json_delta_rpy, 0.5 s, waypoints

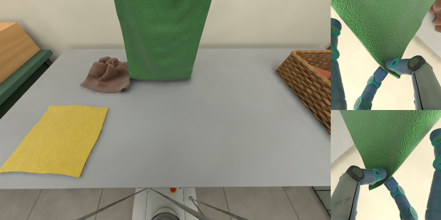R 590 -115 386, 71 14 -69, 68 14 72, 0, tips 0 -8 120, 75 0 122, 0 5 119, -76 0 121. L 582 126 386, 72 -9 -69, -69 9 -72, 0, tips 0 9 120, 76 0 122, 0 -5 119, -75 0 122. Base. Head 0 54. Camera 149 0 395, 58 0 -81, 0 -100 0

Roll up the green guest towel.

{"right": {"position": {"x": -60.0, "y": 0.1, "z": -60.0}, "rotation": {"roll": 0.1, "pitch": 0.3, "yaw": 0.1}, "thumb": {"thumb_x": 0.0, "thumb_y": 18.7, "thumb_z": -13.8}, "index": {"index_x": 0.1, "index_y": 0.0, "index_z": -0.1}, "middle": {"middle_x": 0.0, "middle_y": -23.8, "middle_z": -19.5}, "ring": {"ring_x": -0.5, "ring_y": 0.0, "ring_z": -0.2}}, "left": {"position": {"x": -60.0, "y": 0.1, "z": -60.0}, "rotation": {"roll": 0.0, "pitch": 0.3, "yaw": 0.0}, "grip": 0.01, "thumb": {"thumb_x": 0.0, "thumb_y": -18.4, "thumb_z": -12.9}, "index": {"index_x": 0.3, "index_y": 0.0, "index_z": -0.1}, "middle": {"middle_x": 0.0, "middle_y": 24.0, "middle_z": -19.5}, "ring": {"ring_x": 0.1, "ring_y": 0.0, "ring_z": 0.1}}}
